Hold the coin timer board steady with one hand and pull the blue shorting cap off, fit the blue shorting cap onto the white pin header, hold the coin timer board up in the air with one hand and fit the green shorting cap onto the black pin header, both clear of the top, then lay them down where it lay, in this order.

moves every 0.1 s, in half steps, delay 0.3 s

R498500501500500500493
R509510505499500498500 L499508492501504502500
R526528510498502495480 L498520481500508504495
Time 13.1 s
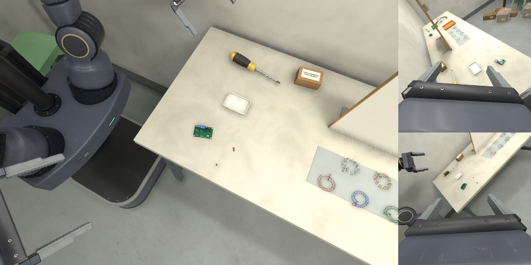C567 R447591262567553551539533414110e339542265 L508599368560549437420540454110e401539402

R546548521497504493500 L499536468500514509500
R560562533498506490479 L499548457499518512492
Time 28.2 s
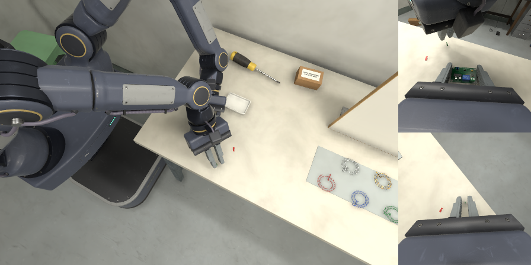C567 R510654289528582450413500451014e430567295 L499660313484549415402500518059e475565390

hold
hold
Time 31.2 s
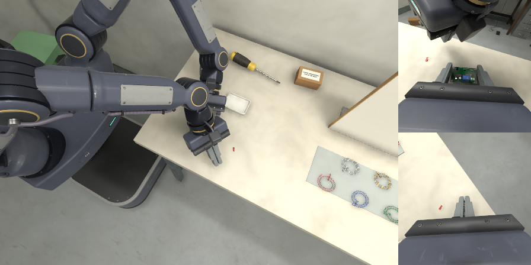C567 R510653290532582452417500444002e428565294 L499658313484550415402500518059e474564389

R481454530500462500500 L497476499
R474462540500460500500 L497474499
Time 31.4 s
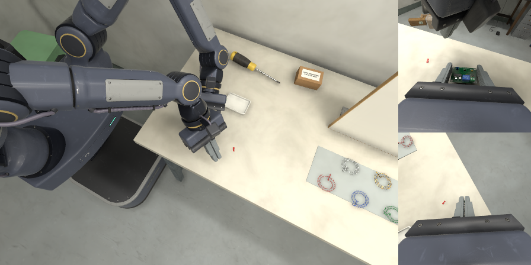C567 R509647292537582457425499434002e423560292 L499657312484550415402500518059e473563390

R466478548500462500500 L497474499
R461488554500462500500 L497474499
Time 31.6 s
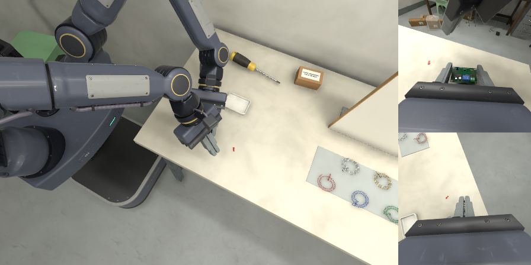C567 R508641295543582462435499424002e419555289 L499654313484550415402500518059e471561390

R460494557501462502500 L497476499
R460494557501462502500 L497476499
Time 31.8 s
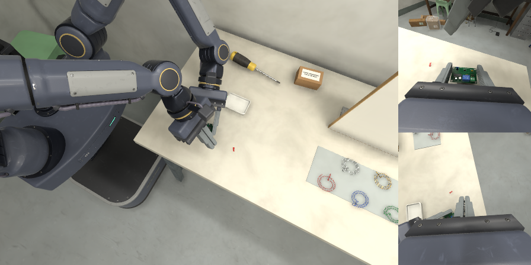C567 R505637299548582468446499416002e415552286 L499652313484550415402500518059e470560390

R465496546500468500500 L497480499
R473498534500478500500 L498484501
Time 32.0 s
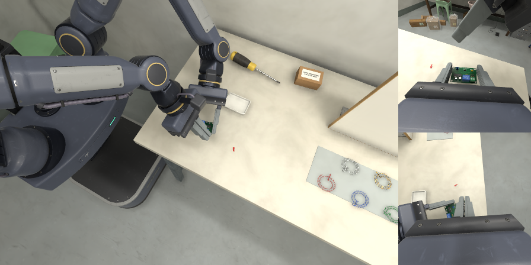C567 R501636304552582475458499409002e411550285 L499649313484550415402500518059e468558390

R484498518500488500500
hold
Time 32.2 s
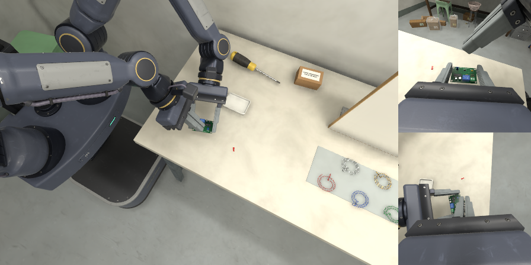C567 R498635310554582483472499404002e408548283 L499647313484550415402500518059e467557390

L499498498
hold
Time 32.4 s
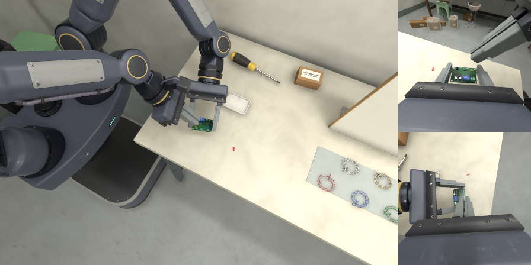C567 R495635314556582487480498402002e407547282 L499645313484550415402500518059e466556390

hold
hold
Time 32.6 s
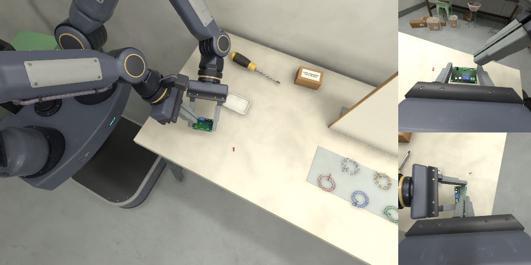C567 R494635315556582489482499402002e406547282 L499645313484550415402500518059e465556391

hold
R507506497
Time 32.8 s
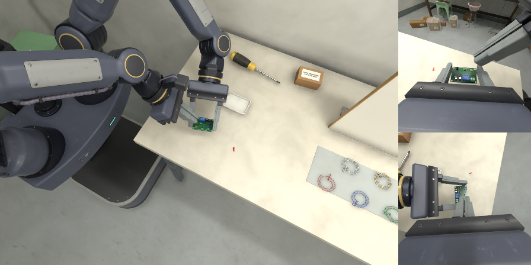C567 R494635315556582489482499402002e406547282 L499645313484550415402500518059e465556390

R518514496
R522518495
R520518496
R514514496
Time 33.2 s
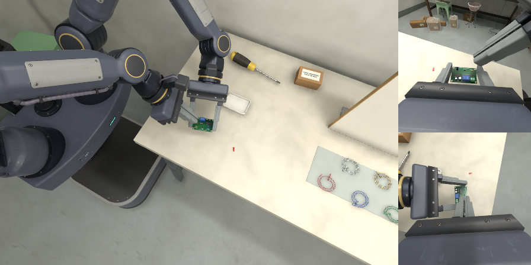C567 R495635315556582489482499402002e407547282 L499645313484550415402500518059e465556390

R509512496
R504512498
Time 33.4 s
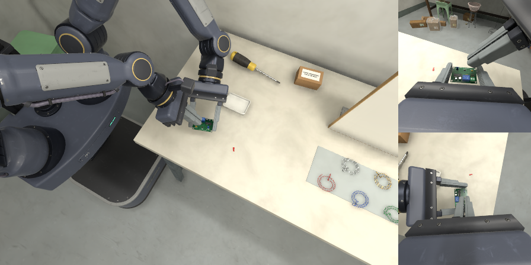C567 R498638315556582489482499402002e410549283 L499645313484550415402500518059e465556390

R501510497
R497504499
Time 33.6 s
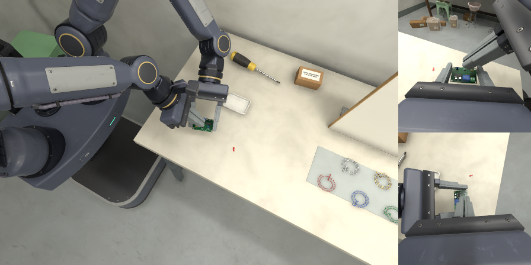C567 R499639314556582489482499402002e411550283 L499645313484550415402500518059e465556390

R497500499
hold
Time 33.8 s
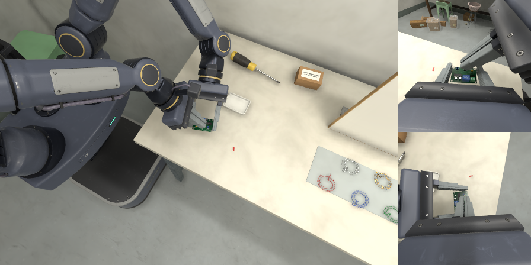C567 R500641314556582489482499402002e412550283 L499645313484550415402500518059e465556390

R497498499501500502500
hold
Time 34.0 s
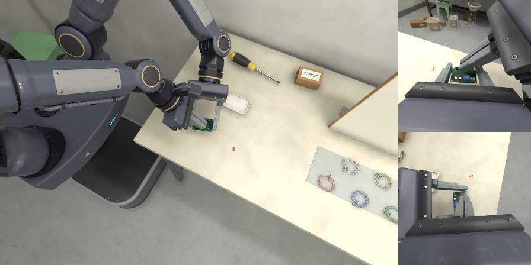C567 R500642314556582489482499402002e413551284 L499645313484550415402500518059e465556390

hold
R497500499
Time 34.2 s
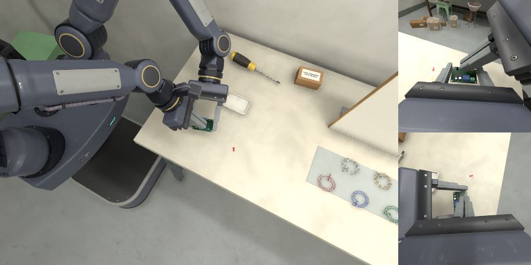C567 R500642314556582489482499402002e413551284 L499645313484550415402500518059e465556390

R497502499
R497504499
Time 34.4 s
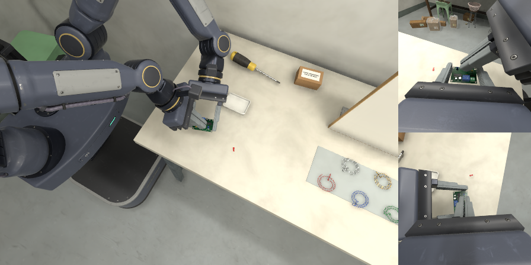C567 R500642314555583489482499402002e413551283 L499645313484550415402500518059e465556390

hold
R497504499
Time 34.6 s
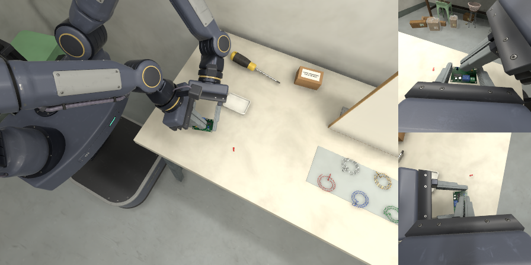C567 R500642314555583489482499402002e413551283 L499645313484550415402500518059e465556390

hold
hold
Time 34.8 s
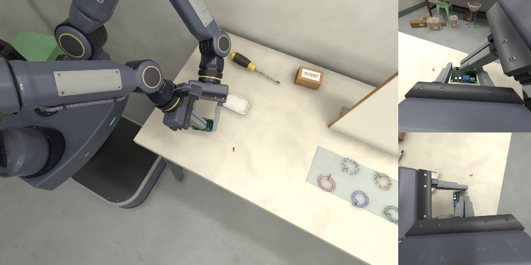C567 R500642314555583489482499402002e413551283 L499645313484550415402500518059e465556390

hold
R497504499
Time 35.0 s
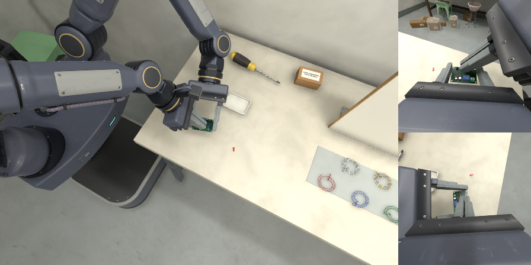C567 R500642314555583489482499402002e413551284 L499645313484550415402500518059e465556390

R497506499e502500510
R497506499e502500510
R497506499e504502505
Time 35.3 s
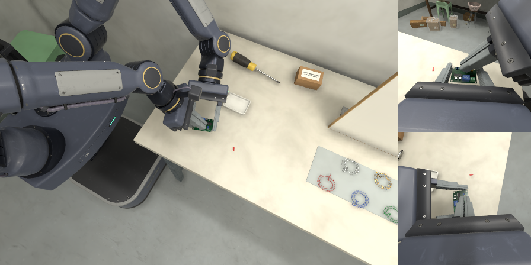C567 R500643314555583489482499402002e413551284 L499645313484550415402500518059e465556390

R497508499
hold
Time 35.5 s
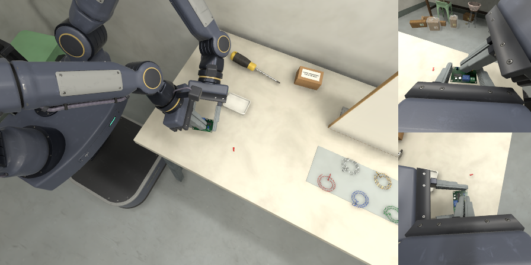C567 R500643314555582489482499402002e413551284 L499645313484550415402500518059e466556390

R497504499
R497504499
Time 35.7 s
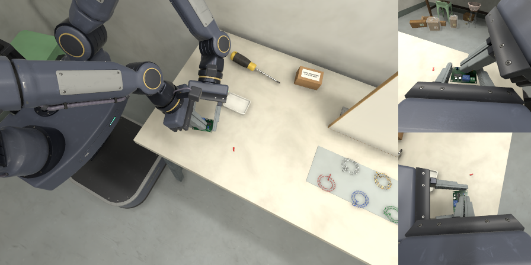C567 R500644314555582489482499402002e413551285 L499645313484550415402500518059e466556390

hold
hold
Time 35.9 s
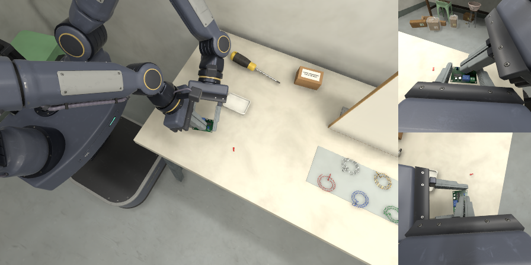C567 R500644314556582489482499402002e413551285 L499645313484550415402500518059e466556390

R497500499
R497498499500500500510
R497498499500500500507
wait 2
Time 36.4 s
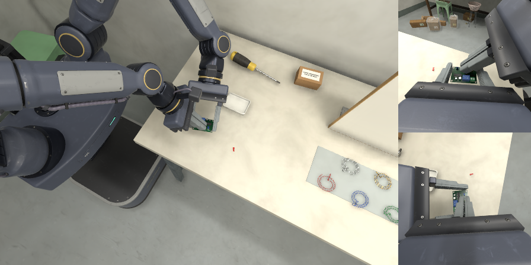C567 R500644314555582489482499402002e413551285 L499645313484550415402500518059e466556390

hold
hold
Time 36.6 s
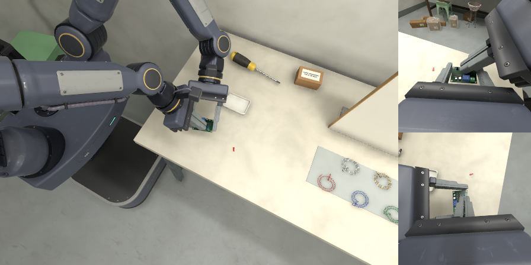C567 R500644314556582489482499402002e413551285 L499645312484550415402500518059e466556390

R498494501
R498482501
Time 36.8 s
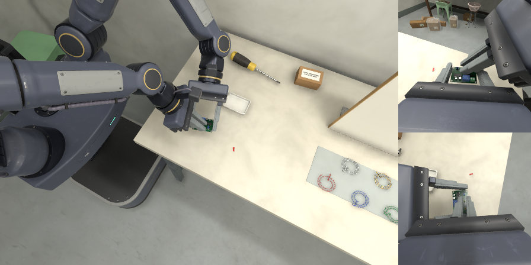C567 R500644314555583489482499402008e413551285 L499645313484550415402500518059e466556390

R497468499 L497502499
R497466499 L497510499
R495468498502500499506 L497522499
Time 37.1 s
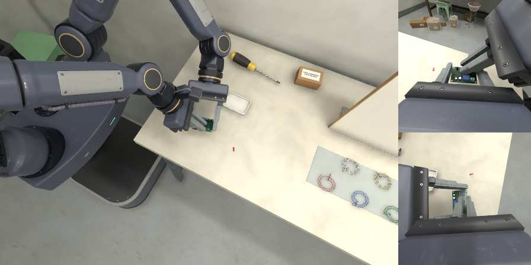C567 R500644314555583489482499402008e413551285 L499645313484550415402500518059e466556390

R485476487 L497536499
R472478475500500500513 L497544499
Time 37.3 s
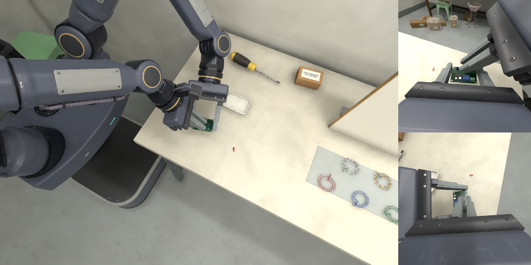C567 R500641314555583489482499402008e412550284 L499645313484550415402500518059e466556390

R462482469 L497544499
R459482466499500498506 L498540501
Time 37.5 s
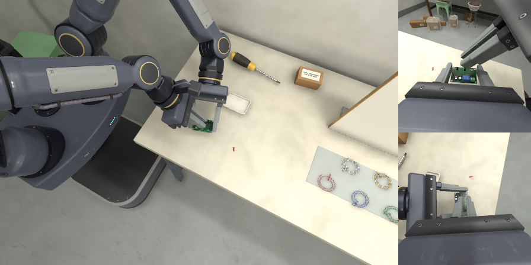C567 R500638314555583489482499402008e411549283 L499647313484550415402500518059e467557390

R458484464 L498530501
R460484463500500500503 L497518499
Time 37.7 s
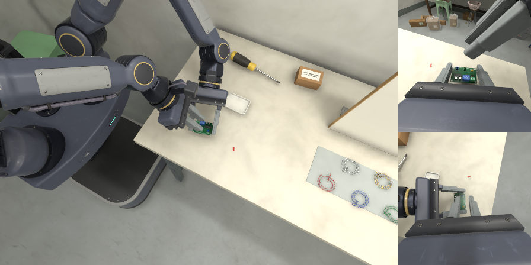C567 R497636311555583489482499402021e408548281 L499652312484550415402500518059e470560390

R467488471 L497508499
R475490478500500500500 L497506499
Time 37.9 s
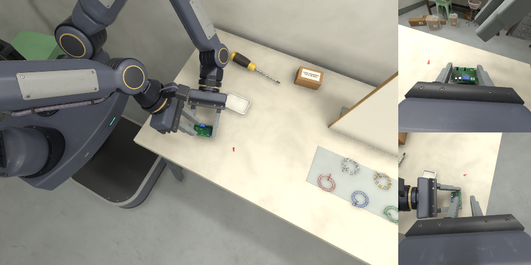C567 R493634308556582489482499402027e404545278 L499657313484550415402500518059e473563390

R484494489
R494498496
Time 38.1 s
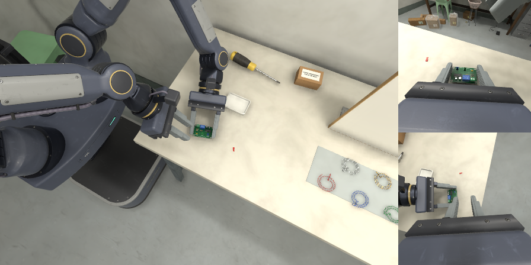C567 R489632304556582489482499402030e399544275 L499659313484550415402500518059e474564389

hold
hold
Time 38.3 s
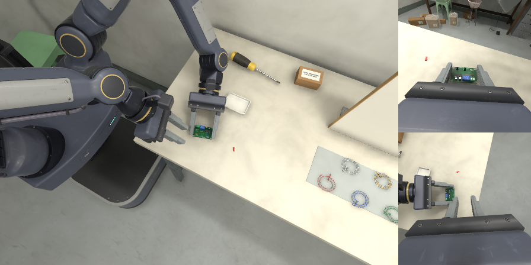C567 R487631302556582489482499402030e396543274 L499660312484550415402500518059e475565389

L498500501500498500519
hold
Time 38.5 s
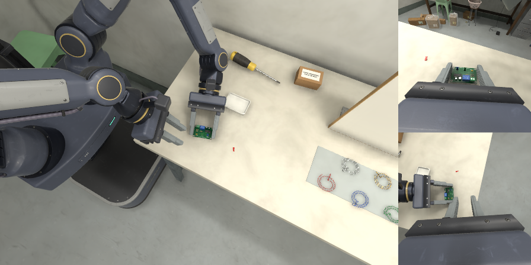C567 R486631302556582489482499402030e396542273 L499660313484550415402500518059e475565389

L498500501502500499500
hold
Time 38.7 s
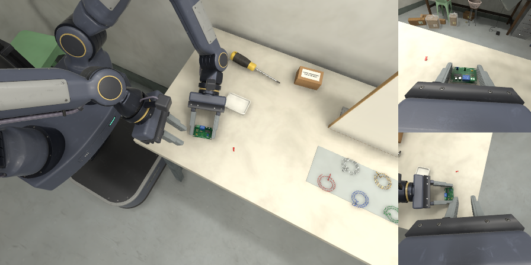C567 R486631302556582489482499402030e396542273 L499660313484550415402500518059e475565389

hold
hold
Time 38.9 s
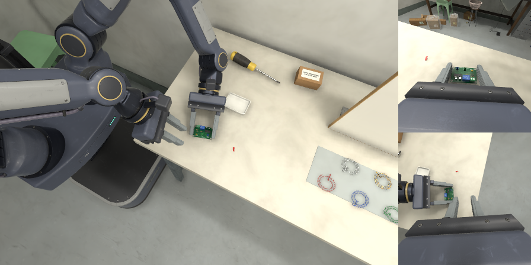C567 R486631301556582489482499402030e396542273 L499660312485549414402500518059e475565390

hold
L495488502
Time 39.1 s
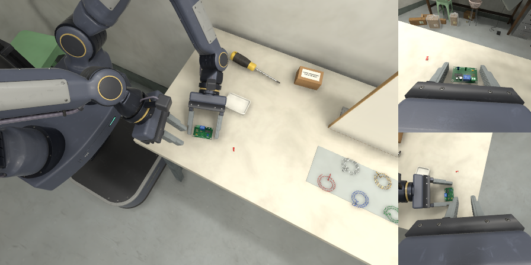C567 R486631302556582489482499402030e396542273 L499660313485550415402500518078e475565390

L497476508
L503462521508500499500
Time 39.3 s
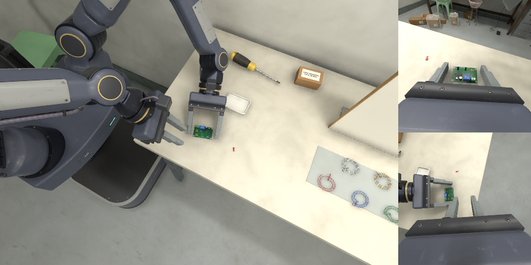C567 R486631302556582489482499402030e396542273 L499660313484550415402500518078e475565389

L504458533516500497500
L506450543522500495500
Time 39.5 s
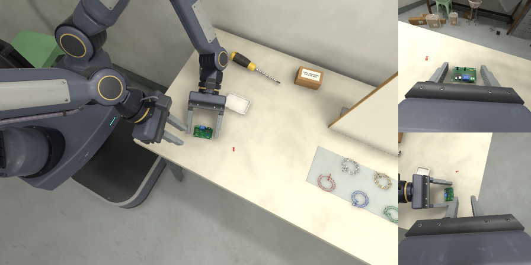C567 R486631302556582489482499402030e396542273 L499658313484550415402500518078e474564390

L506448548524500496500
L506448550524500496500
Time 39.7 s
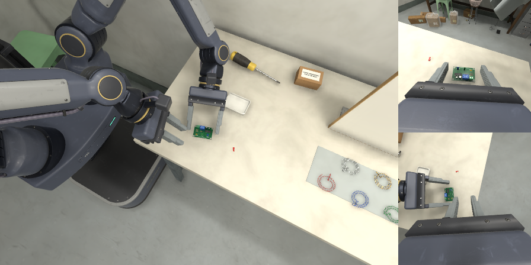C567 R486631302556582489482499402030e396542273 L500654316485553417402500518078e471561390

L507450547524500496500
L504468529516500497500
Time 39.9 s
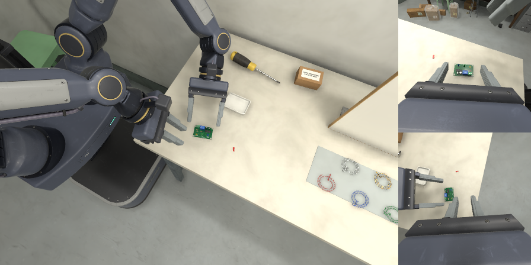C567 R486631302556582489482499402030e396542273 L500649321486560421402500518078e465556390

hold
hold
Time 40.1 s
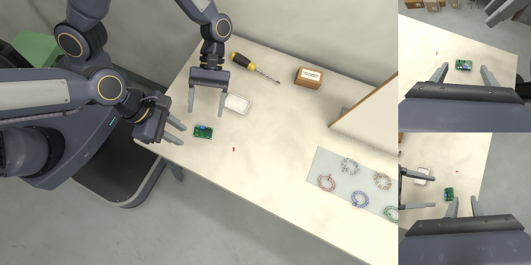C567 R486631302556582489482499402030e396542273 L501644326487567427402500518078e459551391

hold
L498498501
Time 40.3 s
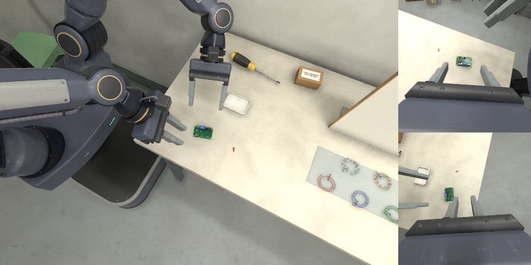C567 R486631302556582489482499402030e396542273 L502641329487571430402500517078e455548391

hold
hold
